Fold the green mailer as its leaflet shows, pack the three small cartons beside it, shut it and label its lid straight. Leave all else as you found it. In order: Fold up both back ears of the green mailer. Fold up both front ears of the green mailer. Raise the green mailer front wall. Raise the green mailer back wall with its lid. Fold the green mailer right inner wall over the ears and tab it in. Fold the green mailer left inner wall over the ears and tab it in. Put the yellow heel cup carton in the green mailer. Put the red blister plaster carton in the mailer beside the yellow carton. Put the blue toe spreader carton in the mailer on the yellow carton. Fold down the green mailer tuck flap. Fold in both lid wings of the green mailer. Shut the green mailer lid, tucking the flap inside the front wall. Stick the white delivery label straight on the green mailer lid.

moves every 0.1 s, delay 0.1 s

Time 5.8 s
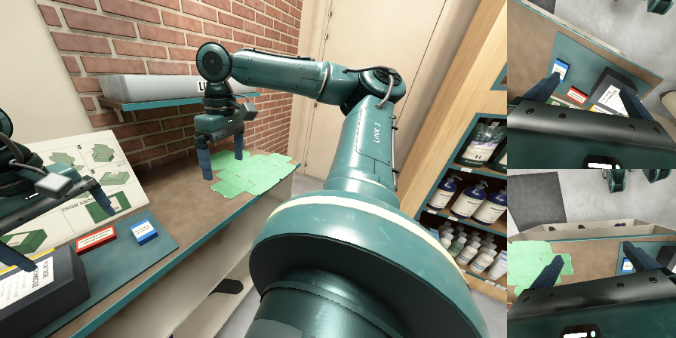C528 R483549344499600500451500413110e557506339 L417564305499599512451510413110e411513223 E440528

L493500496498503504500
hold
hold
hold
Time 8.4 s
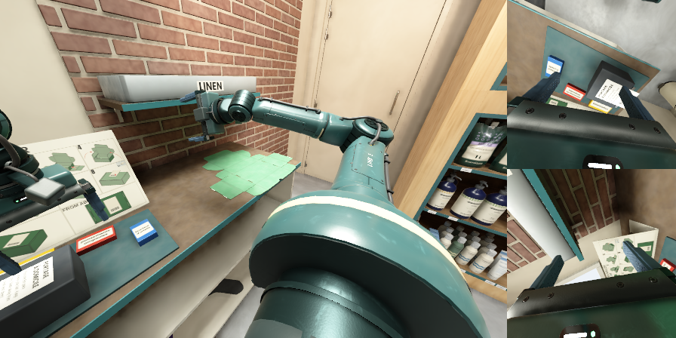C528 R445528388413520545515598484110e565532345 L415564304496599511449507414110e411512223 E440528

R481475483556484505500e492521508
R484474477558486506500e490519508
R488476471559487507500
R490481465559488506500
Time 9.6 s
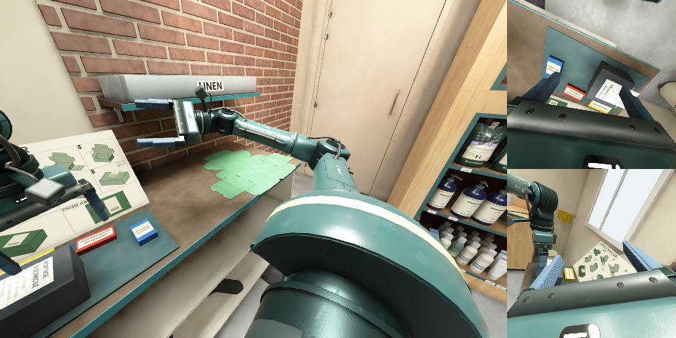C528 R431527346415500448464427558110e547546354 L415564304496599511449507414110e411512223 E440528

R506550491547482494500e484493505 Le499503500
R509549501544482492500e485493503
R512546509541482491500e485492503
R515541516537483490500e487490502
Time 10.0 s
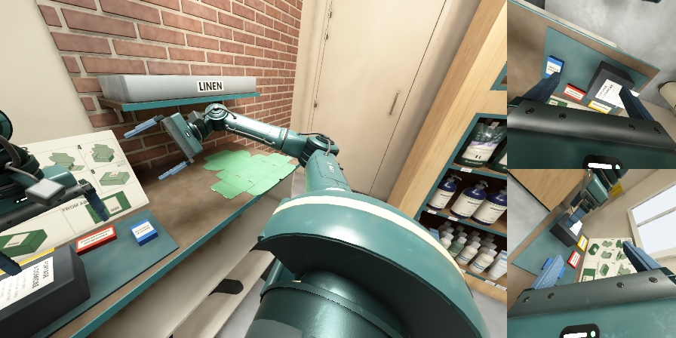C528 R433547344432545443450414491110e541542356 L415564303496599511449507414110e411513223 E440528

R518535521534484488500e487489502
R520529525532485487500e490489501
R520522528529487487500e490489501
R521516529525489486500e490490501
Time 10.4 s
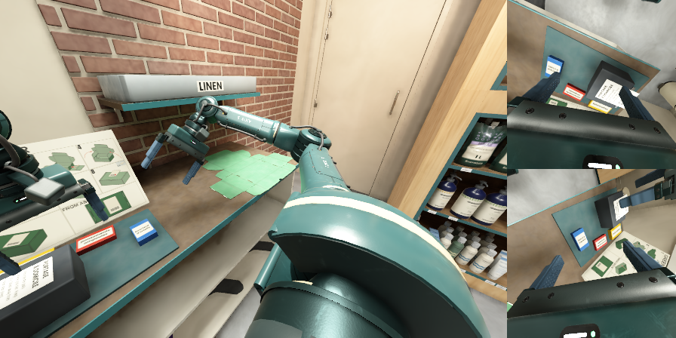C528 R440560352451576457446435446110e538539356 L415564304496599511449507414110e411513223 E440528

R520511528522490486500e492490500
R519507526519492487500e492490500
R518503524516493489500e496490499
R517500521513494490500
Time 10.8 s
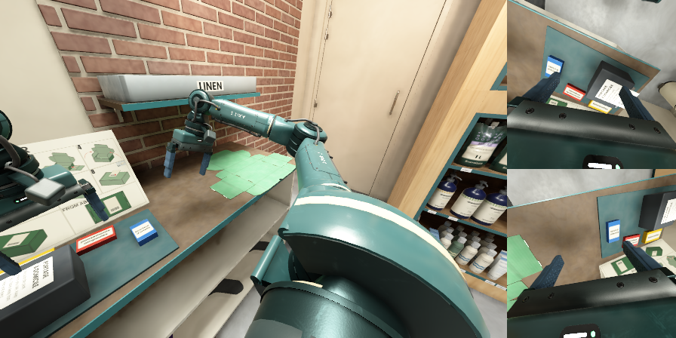C528 R449565365475595483447472420110e534534356 L415564304496599511449507414110e411513223 E440528

R515499518511496491500
R511498513508497492500
R508498510506498495500
R505498506504499497500
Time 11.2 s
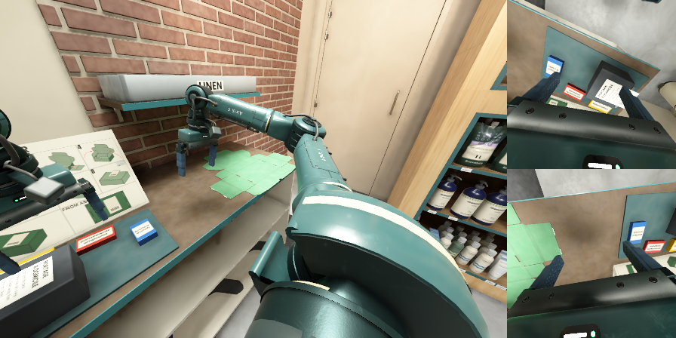C528 R455564372487599496450490414110e533532356 L415564304496599511449507414110e411513223 E440528

hold
hold
R500501500
B500499500
R500500500 B501497499
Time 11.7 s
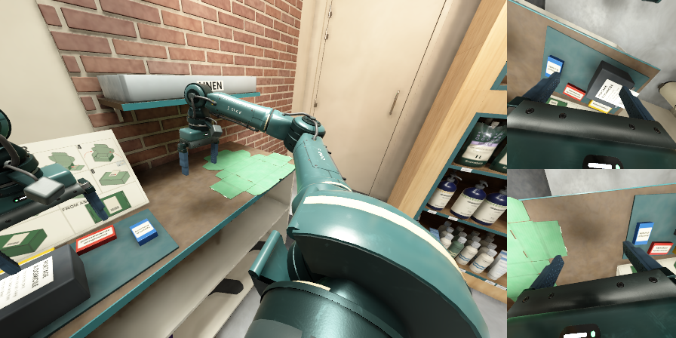C528 R456564373489599499450493414110e533532356 L415564304496599511449507414110e411513223 E440528

B501493499
B502490498
B502487497
B503484496
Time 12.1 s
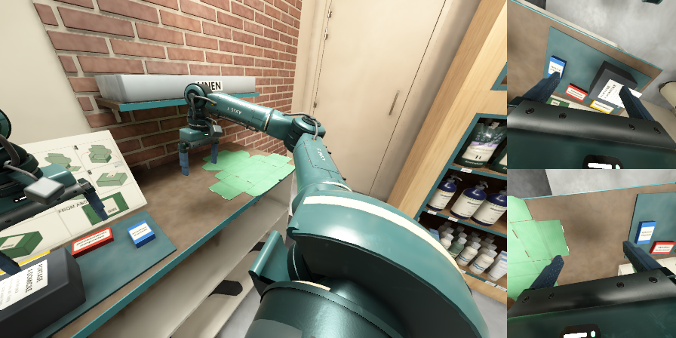C528 R456563373489599499450493414110e533532357 L415564304496599511449507414110e411513224 E440528

B503481496
B504478496
B505475495
B505473495
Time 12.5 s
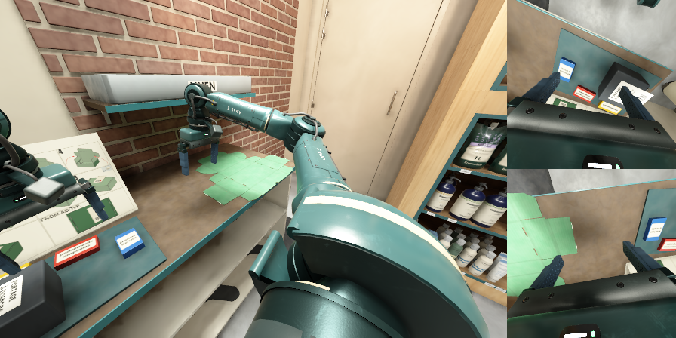C528 R456563373489599499450493414110e533532357 L415564304496599511449507414110e411513225 E440528

B505471494
B505469493
B506466493
B506465493
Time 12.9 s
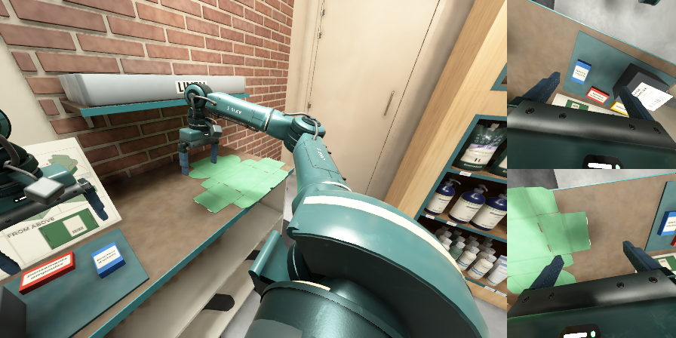C528 R456563373489599499450493414110e534532358 L415564304496599511449507414110e411513225 E440528

B507463493
B507462492
B507460492
B507460491
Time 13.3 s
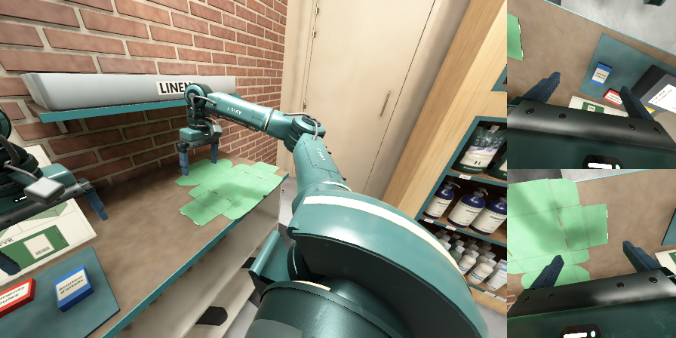C528 R456563373489599498450493414110e534532358 L415564304496599511449507414110e411513225 E440528

B507459491
B507459491
B507459492
B507460492
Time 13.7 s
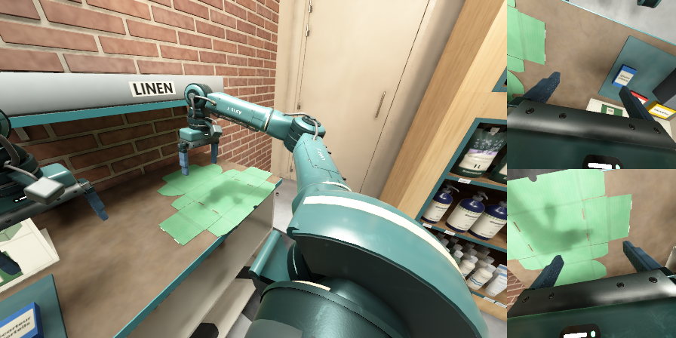C528 R456564373489599498450493414110e534532358 L415564304496599511449507414110e411513225 E440528

B507459492
B507460492
B507461492
B507462492
